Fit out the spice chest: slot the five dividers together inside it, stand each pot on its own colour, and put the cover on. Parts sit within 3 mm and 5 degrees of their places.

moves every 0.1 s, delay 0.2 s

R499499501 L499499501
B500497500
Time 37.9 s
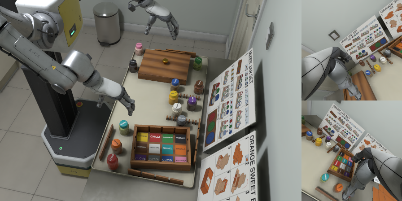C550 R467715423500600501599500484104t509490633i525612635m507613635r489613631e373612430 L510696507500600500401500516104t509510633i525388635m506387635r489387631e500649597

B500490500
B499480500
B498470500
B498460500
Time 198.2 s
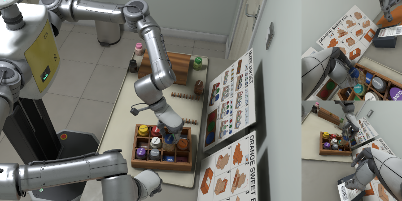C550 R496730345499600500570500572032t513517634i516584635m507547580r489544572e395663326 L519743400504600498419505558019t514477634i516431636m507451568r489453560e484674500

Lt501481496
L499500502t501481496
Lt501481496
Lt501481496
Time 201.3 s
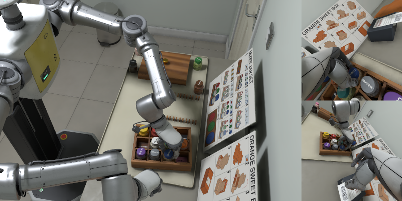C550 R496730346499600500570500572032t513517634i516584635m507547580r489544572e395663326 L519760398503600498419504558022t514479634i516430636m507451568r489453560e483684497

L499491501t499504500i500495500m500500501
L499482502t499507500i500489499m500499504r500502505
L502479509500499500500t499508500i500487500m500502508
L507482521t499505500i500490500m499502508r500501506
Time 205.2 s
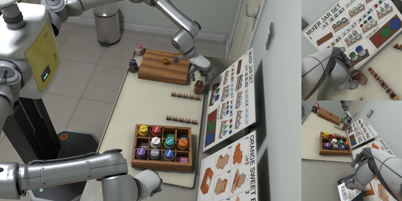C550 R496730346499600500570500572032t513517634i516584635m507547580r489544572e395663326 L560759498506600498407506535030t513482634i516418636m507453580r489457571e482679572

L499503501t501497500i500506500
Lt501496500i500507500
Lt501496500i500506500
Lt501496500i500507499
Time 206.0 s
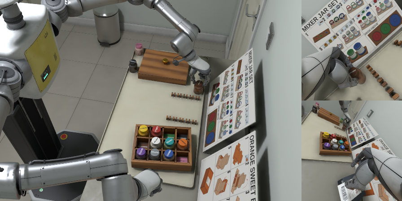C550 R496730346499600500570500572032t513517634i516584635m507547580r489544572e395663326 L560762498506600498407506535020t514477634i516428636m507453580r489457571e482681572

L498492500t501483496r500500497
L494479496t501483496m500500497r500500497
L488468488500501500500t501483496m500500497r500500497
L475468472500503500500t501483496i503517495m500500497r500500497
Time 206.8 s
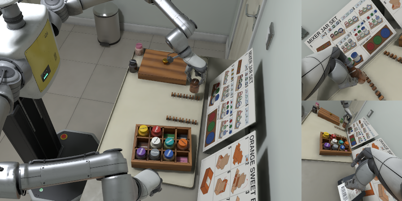C550 R496730346499600500570500572032t513517634i516584635m507547580r489544572e395663326 L549749485506600497408507539018t514476634i517430635m507453572r489456564e483671568

L456487448500505501500t501483496m500499497r500499498
L455487448500505500500t501483496
L455488448500505500500t501483496r500498499
L455489448500505500500t501483496m500499499
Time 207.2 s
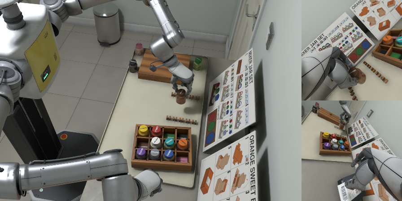C550 R496730346499600500570500572032t513517634i516584635m507547580r489544572e395663326 L531744462505600497411506545018t514476634i517430635m507452569r489455561e487667555

L455490448500505501500t501483496
L455492448500505501500t501483496
L455493448500505500500t501483496
L455496448499505500500t501483496
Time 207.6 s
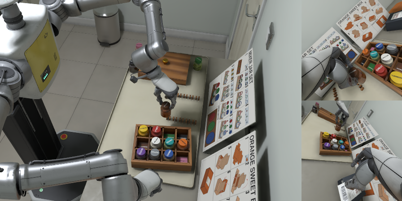C550 R496730346499600500570500572032t513517634i516584635m507547580r489544572e395663326 L513739440505600497415506552019t514476634i517430635m507451567r489453560e489664536

L457502451499505500500t501483496
L468515464t501483496
L480525479500502500500t501483496
L492521493t501483496
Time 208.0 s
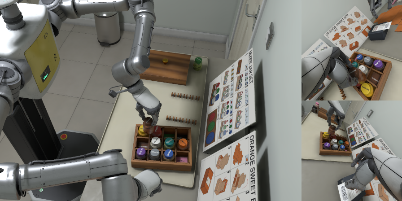C550 R496730346499600500570500572032t513517634i516584635m507547580r489544572e395663326 L495740418505600497418506557019t514476634i517430635m507451567r489453560e488666516

L498509500t501483496
Lt501483496
Lt501483496
L499499501t501483496
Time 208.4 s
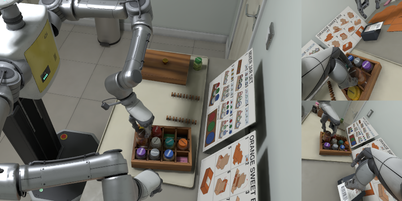C550 R496730346499600500570500572032t513517634i516584635m507547580r489544572e395663326 L492747415505600497419506558019t514476634i517430635m507451567r489453560e488669512

Lt501483496
Lt501483496
Lt501483496
Lt501483496
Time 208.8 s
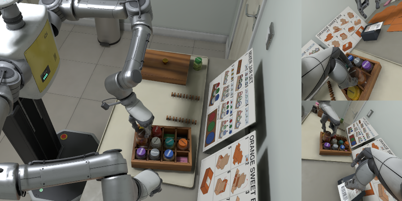C550 R496730346499600500570500572032t513517634i516584635m507547580r489544572e395663326 L492747415505600497419506558019t514476634i517430635m507451567r489453560e488669512

L500498502t501483496
Lt501483496
L499499502t501483496
Lt501483496
Lt501483496
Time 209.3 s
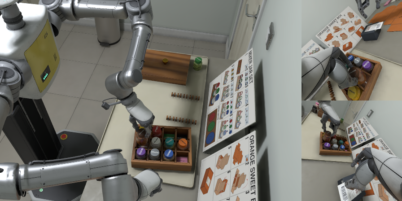C550 R496730346499600500570500572032t513517634i516584635m507547580r489544572e395663326 L492747415505600497419506558019t514476634i517430635m507451567r489453560e488669513

L500501501t501483496
L500506500500500501500t501483496
L500512500501500502500t501483496
L500517500t501483496
L499519501500500500500t501483496
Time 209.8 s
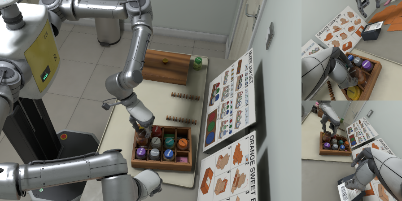C550 R496730346499600500570500572032t513517634i516584635m507547580r489544572e395663326 L492749415504600497419505558019t514476634i517430635m507451567r489453560e488671512

L498519501t501483496
L499516502t501483496
L499511502t501483496
L499505501t501483496
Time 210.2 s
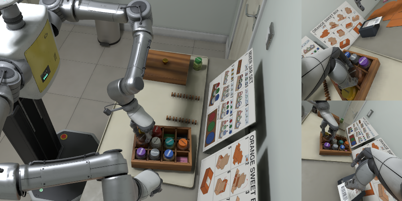C550 R496730346499600500570500572032t513517634i516584635m507547580r489544572e395663326 L492757414503600498419504558019t514476634i517430635m507451567r489453560e488676511

Lt501483496
L499500501t501483496
Lt501483496
Lt501483496
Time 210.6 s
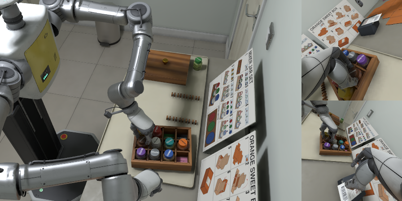C550 R496730346499600500570500572032t513517634i516584635m507547580r489544572e395663326 L492760414503600497419504558019t514476634i517430635m507451567r489453560e488678511

Lt501491498i501508498
L499500501t500499500i500501500
Lt500501500i500499500
hold
Lt500501500i500499500
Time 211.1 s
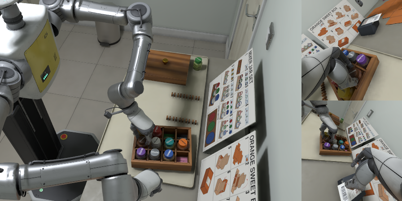C550 R496730346499600500570500572032t513517634i516584635m507547580r489544572e395663326 L492760414503600497419504558021t514477634i517429636m507451567r489453560e488678511

L499498502i500499500
L499492502t499504500i500495500m500500501
L499483501t499507500i500489500m500501506r500502505
L503478508500499500500t499508500i500488500r500503507
L510479521500498500500t499505500m500500506r500502508
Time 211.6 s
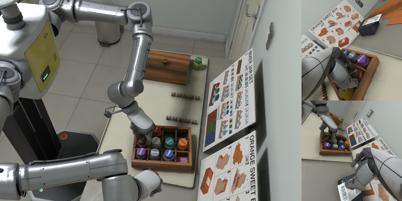C550 R496730346499600500570500572032t513517634i516584635m507547580r489544572e395663326 L492757415503600497419504558028t513481634i517423636m507452569r489454561e488676511

L520485537500496500500t500501500m500500506r500501506
L528491550500494500500t500498500m500501506
L532495558500493500500r500500502
L533498560500493500500m500501502r500500501
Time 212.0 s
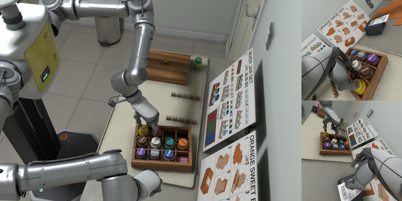C550 R496730346499600500570500572032t513517634i516584635m507547580r489544572e395663326 L500751428504600497416504554035t513485634i517415636m507452578r489456570e490670525

L533499560500493500500m500500501
L532499560500493500500
L532500560500493500500
L533500560500493499500
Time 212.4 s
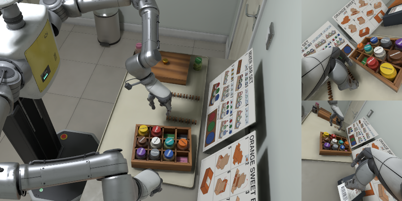C550 R496730346499600500570500572032t513517634i516584635m507547580r489544572e395663326 L514750453504600497411505545034t513484634i517415636m507453580r489456571e489668548

L533501560501493499500
L533501559501493500500
L533501559500493500500
L533501559500493500500
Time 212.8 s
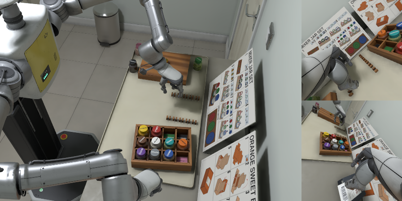C550 R496730346499600500570500572032t513517634i516584635m507547580r489544572e395663326 L528751477505600498407505536034t513484634i517415636m507453580r489456571e483668567

L532502560500493499500
L532502560500493499500
L533503560500492499500
L533502559500492499500e490502517
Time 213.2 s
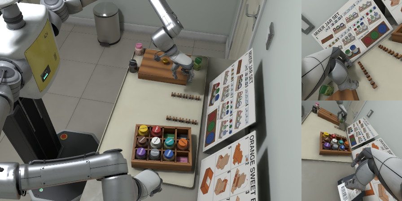C550 R496730346499600500570500572032t513517634i516584635m507547580r489544572e395663326 L542752502505600498404505526034t513484634i517415636m507453580r489456571e477668581

L533503559500493500500
L533502559500493499500
L530504555500493499500
L525504547500494499500
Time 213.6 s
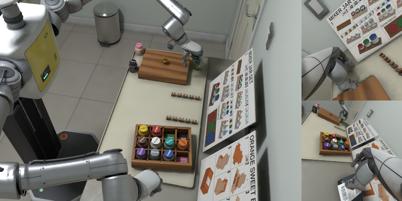C550 R496730346499600500570500572032t513517634i516584635m507547580r489544572e395663326 L556753527505600499401505516034t513484634i517415636m507453580r489456571e472669589

L517503533
L508502517500498499500
L502500506
hold
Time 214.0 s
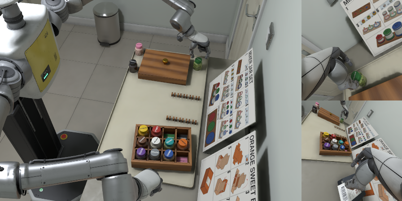C550 R496730346499600500570500572032t513517634i516584635m507547580r489544572e395663326 L564755541506600499401506510034t513484634i517415636m507453580r489456571e470673591

hold
hold
hold
hold
hold
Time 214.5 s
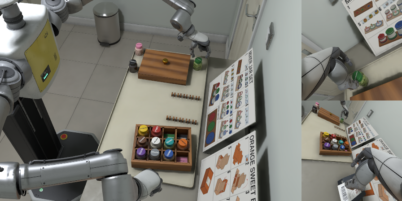C550 R496730346499600500570500572032t513517634i516584635m507547580r489544572e395663326 L565755542506600499401506510034t513484634i517415636m507453580r489456571e470673592

L498500499
hold
hold
hold
L497506502t500498500i499504500
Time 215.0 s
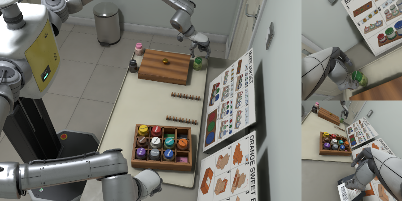C550 R496730346499600500570500572032t513517634i516584635m507547580r489544572e395663326 L564755541506600499401506510034t513484634i517415636m507453580r489456571e470673591

L496513503t501496500i500505500
L497515503i500505500
L498512502t500497500i500506500
L499507501t501497500i500506500
L499503500t501497500i500506500
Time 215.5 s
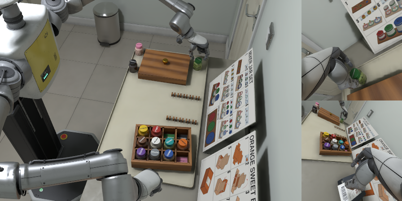C550 R496730346499600500570500572032t513517634i516584635m507547580r489544572e395663326 L564760542506600499401506510028t513481634i516420636m507453580r489456571e471675591

Lt501496500i500506500
Lt501496500i500506500
Lt501496500i500506500
Lt500499500i500503499
